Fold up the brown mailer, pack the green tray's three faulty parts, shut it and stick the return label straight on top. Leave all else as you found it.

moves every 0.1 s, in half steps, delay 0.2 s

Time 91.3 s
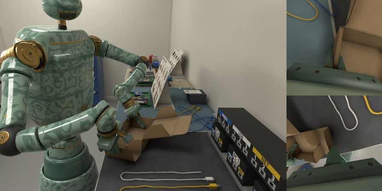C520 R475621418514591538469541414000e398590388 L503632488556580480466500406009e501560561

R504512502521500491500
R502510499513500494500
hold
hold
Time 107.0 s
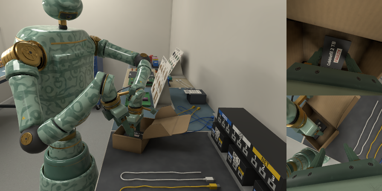C520 R481601428528592526558505419060e410593396 L491634465499600500465500406069e500553533

hold
hold
hold
hold
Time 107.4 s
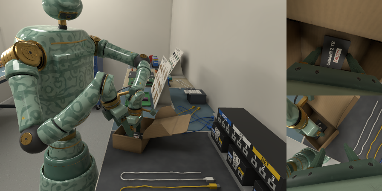C520 R481601428528592526558505419060e410593396 L491635465500600500465500406083e500553532

L498458501
L499412503
L500390504
L501396509
L509416530
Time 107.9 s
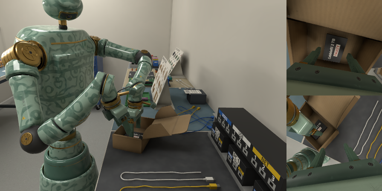C520 R481601428528592526558505419060e410593396 L491620465500600499466500406083e502544534

L516438554
L525460579
L530474595
L533482603
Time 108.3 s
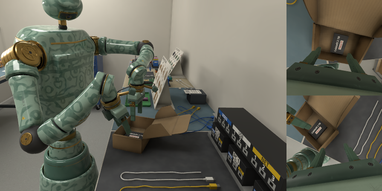C520 R481601428528592526558506419060e410593396 L495607475500600499466499406083e505534546

L533484603
L533484603
L533486603503500501494
L524490604503498501500
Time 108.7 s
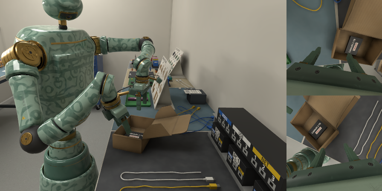C520 R481601428528592526558506419060e410593396 L502603496500600499466499406083e504531568

L513496606500494500494
L500504607500492500500
L490512606502490499494
L484514605503488501500
